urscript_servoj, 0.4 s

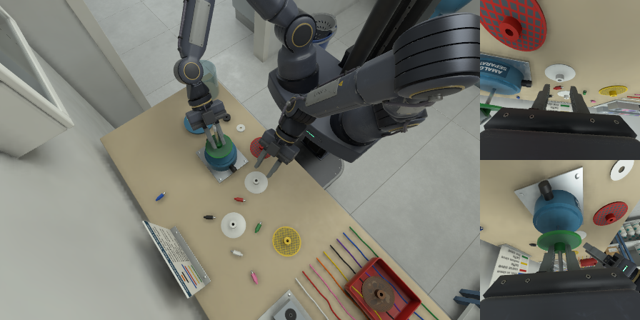R joints 21 35 29 105 5 36 -82, 483 -77 114, 12 63 -76, -98 20 0, 20. L joints -26 39 11 133 -108 50 139, 413 70 64, 63 11 -77, -16 99 0, 40. Torso joints 516. Base. Camera 619 238 746, -22 -33 -92, -79 62 -3
servoj([0.3696, 0.6104, 0.5061, 1.8275, 0.0924, 0.6220, -1.4305]) # right
rq_move(208) # right
servoj([-0.4486, 0.6846, 0.1869, 2.3197, -1.8807, 0.8748, 2.4226]) # left
rq_move(163) # left
set_torso([0.516])
set_base([0.000, 0.000, 0.0000])

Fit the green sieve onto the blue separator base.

servoj([0.3922, 0.7021, 0.4907, 1.8427, 0.0692, 0.5353, -1.4758]) # right
rq_move(162) # right
servoj([-0.4489, 0.6848, 0.1870, 2.3203, -1.8810, 0.8755, 2.4236]) # left
